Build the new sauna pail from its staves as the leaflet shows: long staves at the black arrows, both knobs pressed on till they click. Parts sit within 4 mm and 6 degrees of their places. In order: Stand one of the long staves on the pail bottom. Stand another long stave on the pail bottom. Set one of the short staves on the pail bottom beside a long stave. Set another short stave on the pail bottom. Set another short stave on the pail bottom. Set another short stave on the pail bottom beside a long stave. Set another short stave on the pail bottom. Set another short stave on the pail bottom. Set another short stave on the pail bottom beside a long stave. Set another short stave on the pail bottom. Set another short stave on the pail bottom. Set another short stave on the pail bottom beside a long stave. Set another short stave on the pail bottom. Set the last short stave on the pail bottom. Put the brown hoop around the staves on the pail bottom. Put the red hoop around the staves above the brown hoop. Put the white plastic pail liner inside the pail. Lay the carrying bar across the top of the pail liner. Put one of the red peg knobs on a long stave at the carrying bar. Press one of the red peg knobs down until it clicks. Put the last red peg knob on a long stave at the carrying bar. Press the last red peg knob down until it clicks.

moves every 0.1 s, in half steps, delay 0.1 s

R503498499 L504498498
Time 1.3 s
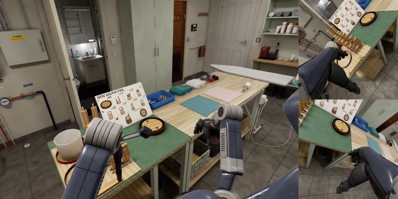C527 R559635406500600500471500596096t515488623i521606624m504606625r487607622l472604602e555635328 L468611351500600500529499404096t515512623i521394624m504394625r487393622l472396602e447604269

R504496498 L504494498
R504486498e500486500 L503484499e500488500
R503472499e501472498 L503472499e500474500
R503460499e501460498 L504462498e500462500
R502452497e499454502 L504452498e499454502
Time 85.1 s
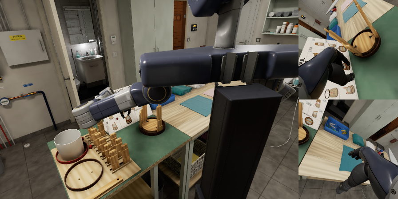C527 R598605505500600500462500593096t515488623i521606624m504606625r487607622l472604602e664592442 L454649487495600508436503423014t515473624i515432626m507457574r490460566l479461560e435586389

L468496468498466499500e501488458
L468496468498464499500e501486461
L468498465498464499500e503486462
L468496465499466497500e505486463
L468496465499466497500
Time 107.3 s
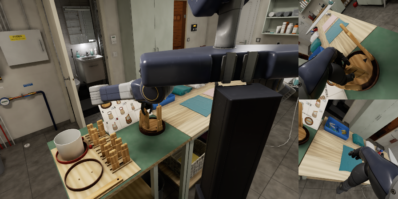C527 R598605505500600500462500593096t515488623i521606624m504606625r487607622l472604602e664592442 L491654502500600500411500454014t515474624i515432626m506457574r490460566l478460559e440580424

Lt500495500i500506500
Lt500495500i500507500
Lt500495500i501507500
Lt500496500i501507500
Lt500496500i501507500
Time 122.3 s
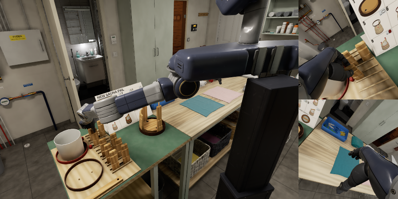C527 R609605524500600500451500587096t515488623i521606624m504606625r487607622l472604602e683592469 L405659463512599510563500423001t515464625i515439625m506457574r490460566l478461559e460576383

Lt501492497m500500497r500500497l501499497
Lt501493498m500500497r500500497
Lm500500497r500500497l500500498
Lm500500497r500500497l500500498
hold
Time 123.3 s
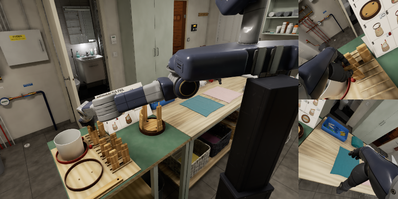C527 R609605524500600500451500587096t515488623i521606624m504606625r487607622l472604602e683592469 L405655464511599510563500423000t515463624i516440625m507456566r490459558l478459553e459572381

L554432553502508501500
L567448566503510502500t502492498m500499499r499499499
L571460571503510502500
L571462571503510502500e494454543
L572464569505512503500e497448550
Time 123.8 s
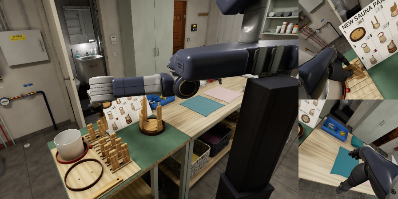C527 R609605524500600500451500587096t515488623i521606624m504606625r487607622l472604602e683592469 L419637479510599511557503418000t515462624i516440625m507455563r490458556l478458551e457556385

L574462566506512502500e500448552
L580460560504512500500e504450550
L587458550503512502500e507456538
L592458534505512503500e505478515
L597458519506512502500e501498491
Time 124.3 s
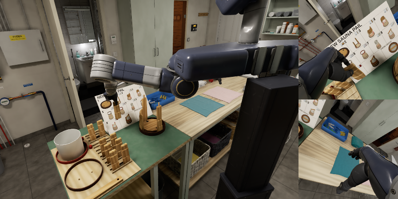C527 R609605524500600500451500587096t515488623i521606624m504606625r487607622l472604602e683592469 L441627497509599514548508412000t516462624i516440625m507455563r490458556l478458551e458541398

L597458500506512502500e501504477
L596458483506512502500e500512462
L595460470504510500500e502510459
L592464459504510500500e507496462
L592466452503510502500e508504458
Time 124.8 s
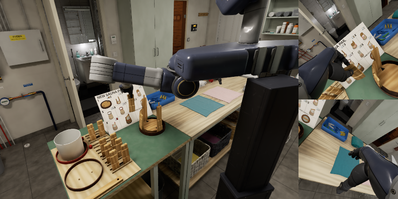C527 R609605524500600500451500587096t515488623i521606624m504606625r487607622l472604602e683592469 L467616496509598518538513408000t516462624i516440625m507455563r490458556l478458551e459542390

L591466449503510502500e506520454
L590468448503510499500
L588472447503512499500
L586486450504512500500e509498478
L580506456504510500500e503514492
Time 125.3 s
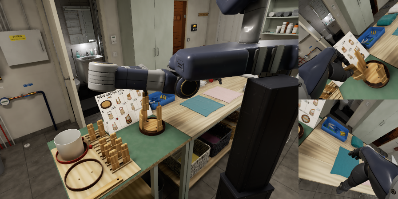C527 R609605524500600500451500587096t515488623i521606624m504606625r487607622l472604602e683592469 L490607484509597520529517406000t516462624i516440625m507455563r490458556l478458551e461543377

L557542474e486556508
L529572492500504500500
L511584505
L501586510
L498586511
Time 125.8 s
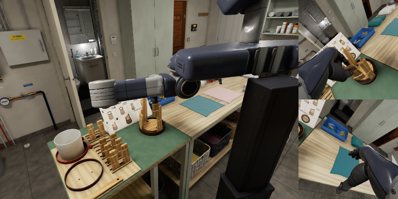C527 R609605524500600500451500587096t515488623i521606624m504606625r487607622l472604602e683592469 L505620477510597522523519405000t516462624i516440625m507455563r490458556l478458551e459561378

L499584509t500493498r500499500e510578506
L497582508e513566506
L499580509
L497570508
L498556506
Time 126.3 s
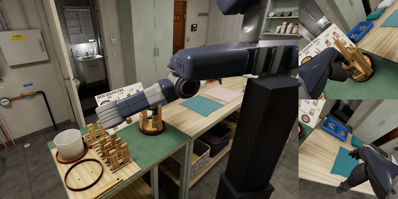C527 R609605524500600500451500587096t515488623i521606624m504606625r487607622l472604602e683592469 L504644481510597522523519405000t515463624i516440625m507455563r490457556l478458551e463583379

L499530502
hold
L501498498
hold
hold
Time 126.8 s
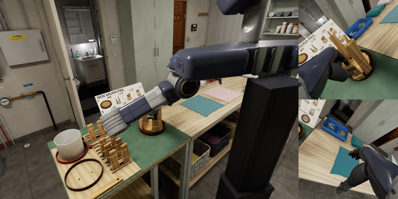C527 R609605524500600500451500587096t515488623i521606624m504606625r487607622l472604602e683592469 L504651482510597522523519405000t515463624i516440625m507455563r490457556l478458551e465589379

L501502503502498501500
L500504507
L500504512502498501500
L500504514502500501500
L502504508
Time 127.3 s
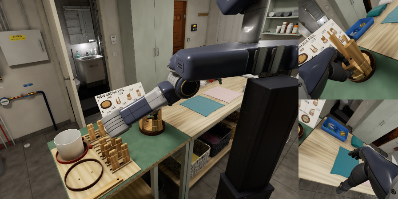C527 R609605524500600500451500587096t515488623i521606624m504606625r487607622l472604602e683592469 L504652484509597523524520405000t515463624i516440625m507455563r490457556l478458551e466591380

L502506501
L501506498
L502504497
L504502493
L505500489
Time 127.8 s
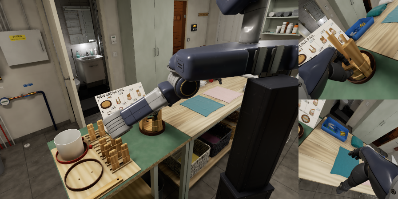C527 R609605524500600500451500587096t515488623i521606624m504606625r487607622l472604602e683592469 L504654485509597523523521405000t515463624i516440625m507455563r490457556l478458551e466593381

L506500487
L505502489
L500504496497500498500
L498504506492500497500
L495502518487500499500
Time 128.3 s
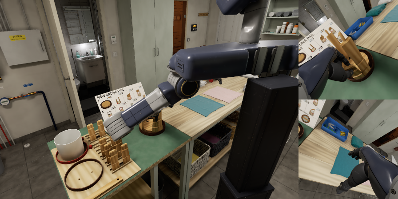C527 R609605524500600500451500587096t515488623i521606624m504606625r487607622l472604602e683592469 L505655483509597523523520405000t515463624i516440625m507455563r490457556l478458551e467593380

L494502525483500497500e466458576
L493504526482500495500e469452580
L494504525482500495500e478458572
L498500515488500497500
hold
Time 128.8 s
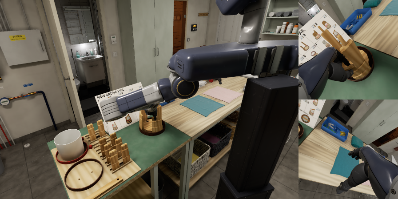C527 R609605524500600500451500587096t515488623i521606624m504606625r487607622l472604602e683592469 L503657489513599507524503403000t515463624i516440625m507455563r490457556l478458551e460583398

hold
hold
hold
hold
hold
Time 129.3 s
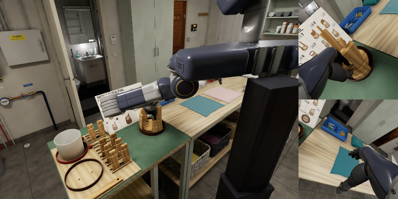C527 R609605524500600500451500587096t515488623i521606624m504606625r487607622l472604602e683592469 L503656490513599505524502403000t515463624i516440625m507455563r490457556l478458551e459582400

L501500498
hold
hold
L499500497501500498500
hold
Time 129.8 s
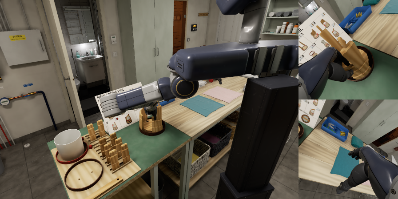C527 R609605524500600500451500587096t515488623i521606624m504606625r487607622l472604602e683592469 L503657490513599505524502403000t515463624i516440625m507455563r490457556l478458551e459582400

L499500497501498498500
L501500498501498498500
L501500498501498498500
L501500498499500497500
L499500497500500496500
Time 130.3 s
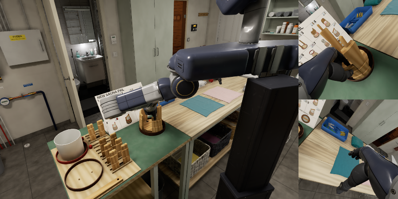C527 R609605524500600500451500587096t515488623i521606624m504606625r487607622l472604602e683592469 L503657490515599506525502403000t515463624i516440625m507455563r490457556l478458551e459583398

hold
L501500498501498498500
L501500498
L503500499499500502500
L506502499500500504500
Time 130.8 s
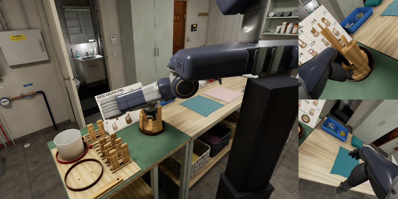C527 R609605524500600500451500587096t515488623i521606624m504606625r487607622l472604602e683592469 L502657490517598506526502403000t515463624i516440625m507455563r490457556l478458551e459583398

L506506499500500504500
L504508498500500504500t501494498i501505499
Lt500498500i500502500
Lt500501500i500499500
L501502498t500503500i500498499
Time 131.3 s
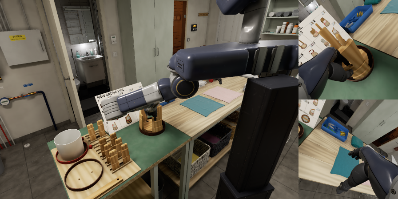C527 R609605524500600500451500587096t515488623i521606624m504606625r487607622l472604602e683592469 L503659490514599506526502403001t515463624i515439625m507455563r490457556l478458551e460585399

Lt500504500i500497500
Lt500505500i500496500
Lt500509500i499495500m500501505r500501502l500501501
Li499497500m500501504r500502506l501502505
Lm499500506r500501504l500501504
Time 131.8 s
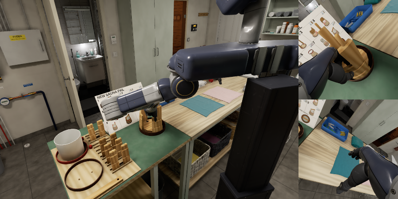C527 R609605524500600500451500587096t515488623i521606624m504606625r487607622l472604602e683592469 L503659490514599506526502403009t515469624i515435625m507455564r490457556l478459551e460585399

Lm500502504r500501503l500501503
L501496498m500502504r500500502l500500502
L499482497m500501504
L492466495r500500502l501500502
L464462486499496502500r500500502
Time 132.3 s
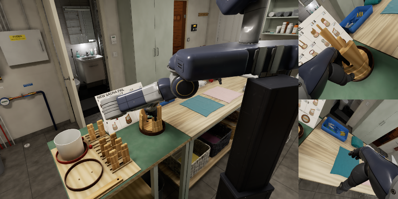C527 R609605524500600500451500587096t515488623i521606624m504606625r487607622l472604602e683592469 L503657490514599506526502403014t515474624i515432625m507458571r490459562l478460557e460584399

L437468477499492502500m500499502r500500502l500500502e488444471
L417480471498490503500r500500502e489440465
L404490468498488503500l500500501e494444461
L399492469500486504500e499450461
L398494474500486504500r500501501
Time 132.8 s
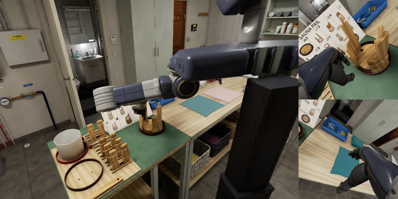C527 R609605524500600500451500587096t515488623i521606624m504606625r487607622l472604602e683592469 L485651484511599505533501406014t515474624i515433625m507457574r490459565l478460559e457570390

L398496478497486505500l501501501
L396494484497486505500
L397492491497486505500e497448519
L396494496497486505500
L395494502498486503500e497470534
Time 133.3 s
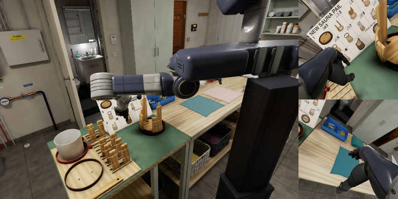C527 R609605524500600500451500587096t515488623i521606624m504606625r487607622l472604602e683592469 L452649479506600504547501412014t515474624i515433625m507457574r490460566l479461560e457556388

L396492507498486503500e497504519
L398492511497486505500e497524512
L400494515497486505500
L401498518497488505500
L406500521498488503500
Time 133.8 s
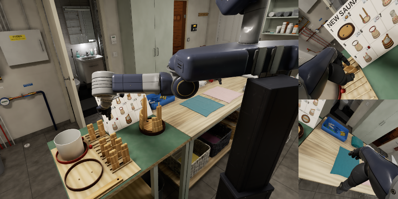C527 R609605524500600500451500587096t515488623i521606624m504606625r487607622l472604602e683592469 L423648483502600502558500419014t515474624i515433625m507457574r490460566l479461560e456557394

L428510516498490503500
L451518509500494504500
L476512504
L496502500499498502500
hold
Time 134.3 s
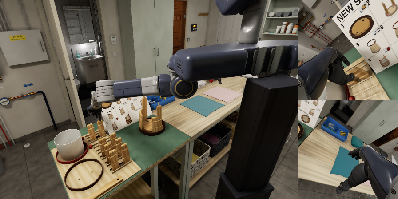C527 R609605524500600500451500587096t515488623i521606624m504606625r487607622l472604602e683592469 L407651487500600500563500423014t515474624i515433625m507457574r490460566l479461560e456567402

hold
L504498498502500501500
hold
L503508499e500500512
L504522500
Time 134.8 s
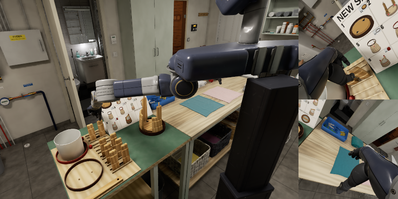C527 R609605524500600500451500587096t515488623i521606624m504606625r487607622l472604602e683592469 L408651487500600501564501423014t515474624i515433625m507457574r490460566l479461560e456566402

L504530500
L503532499
L501524498
hold
hold
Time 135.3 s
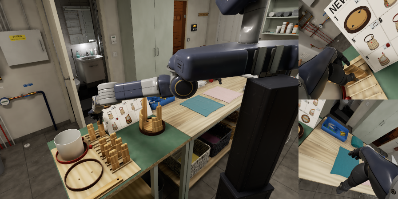C527 R609605524500600500451500587096t515488623i521606624m504606625r487607622l472604602e683592469 L408659487500600500564500423014t515474624i515433625m507457574r490460566l479461560e457571405

Lt500496500i500504500
L504498498t500495500
Li500505500
Lt500496500i500505500
Lt500496500
